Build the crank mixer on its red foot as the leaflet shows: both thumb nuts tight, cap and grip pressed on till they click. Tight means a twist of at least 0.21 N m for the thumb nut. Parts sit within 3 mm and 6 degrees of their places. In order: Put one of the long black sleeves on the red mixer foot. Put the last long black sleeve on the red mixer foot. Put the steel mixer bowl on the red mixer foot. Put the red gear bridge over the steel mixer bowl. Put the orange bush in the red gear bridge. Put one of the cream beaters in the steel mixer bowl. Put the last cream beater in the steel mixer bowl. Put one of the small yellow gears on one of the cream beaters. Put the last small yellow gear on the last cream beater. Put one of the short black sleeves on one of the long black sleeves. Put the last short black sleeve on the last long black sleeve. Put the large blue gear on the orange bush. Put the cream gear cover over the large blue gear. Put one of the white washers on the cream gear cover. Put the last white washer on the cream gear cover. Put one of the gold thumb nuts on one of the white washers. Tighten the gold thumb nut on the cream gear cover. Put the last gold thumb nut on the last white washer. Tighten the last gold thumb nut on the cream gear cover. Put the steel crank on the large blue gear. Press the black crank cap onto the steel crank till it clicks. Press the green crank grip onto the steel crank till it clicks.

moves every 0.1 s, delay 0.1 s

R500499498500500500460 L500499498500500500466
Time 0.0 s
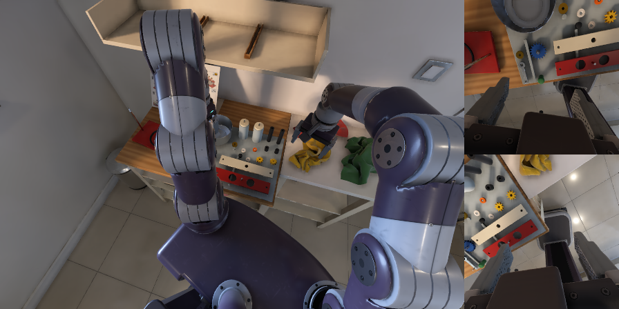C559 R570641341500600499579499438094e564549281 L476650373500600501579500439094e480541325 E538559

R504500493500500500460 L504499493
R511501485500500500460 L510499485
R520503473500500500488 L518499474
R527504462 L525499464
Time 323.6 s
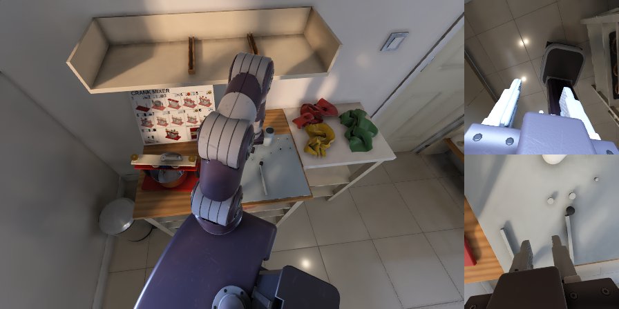C558 R527690371499600499600501502032e518572345 L404652208499600500540500592060e442537203 E433558

R531539504501514498500
R526532503501512499500
R520524502501509499500
R513517501501506499500
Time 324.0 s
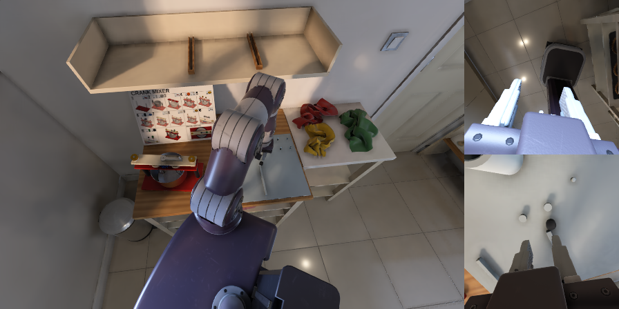C558 R539705372499600499599501484032e526585348 L403652208499600500540500592060e442537203 E433558

R507510501501503499500
hold
hold
R500499499500500500500
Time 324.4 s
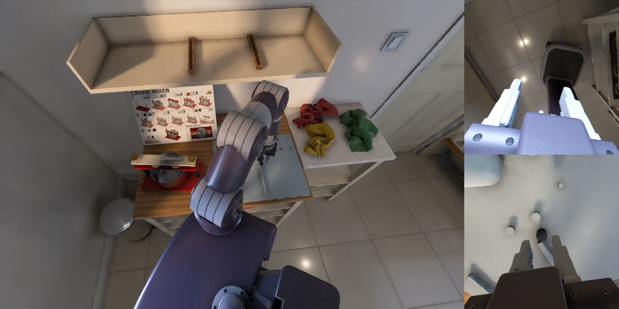C558 R542709373500600500598500479032e528588348 L403652208499600500540500592060e442537203 E433558

hold
hold
hold
hold
R498499500
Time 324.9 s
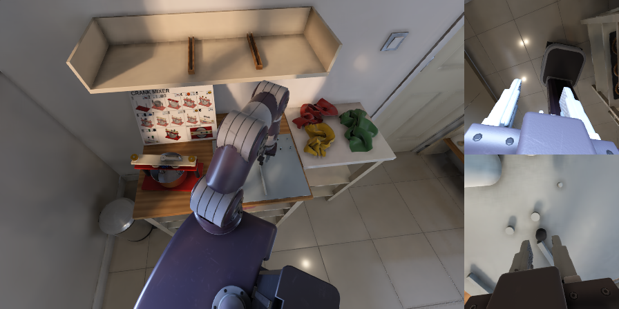C558 R542709373500600500598500479032e528588348 L404652208499600500540500592060e442537203 E433558

hold
hold
hold
R499507499
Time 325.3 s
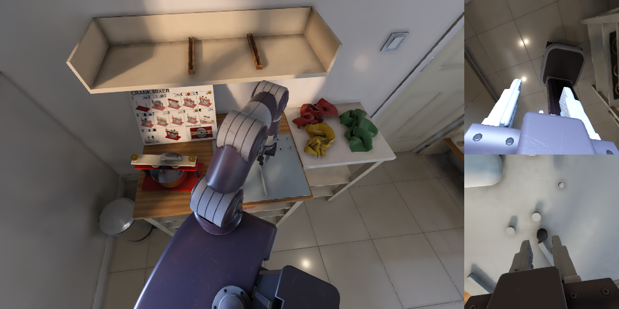C558 R542709373500600500598500479032e528588348 L404652208499600500540500592060e442537203 E433558

R499515499
R500519500
R500519499
R499515499
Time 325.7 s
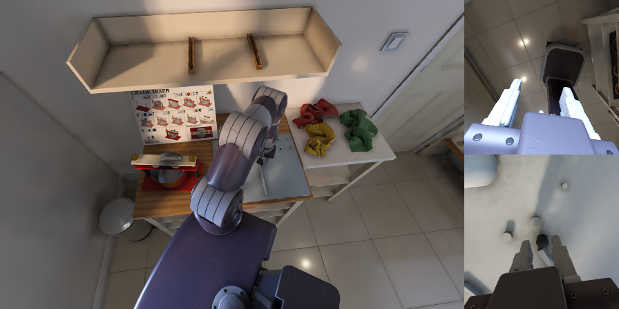C558 R542717373499600500598500479032e529595350 L404652208499600500540500592060e442537203 E433558

R499509499
R499503499
hold
hold
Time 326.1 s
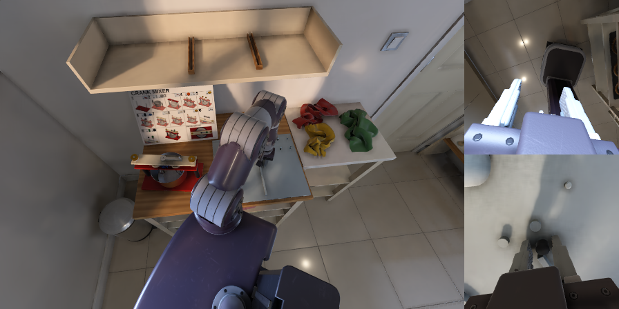C558 R542720373500600500598500479032e529598350 L404652208499600500540500592060e442537203 E433558

R500499499500500500469
hold
hold
R499499500
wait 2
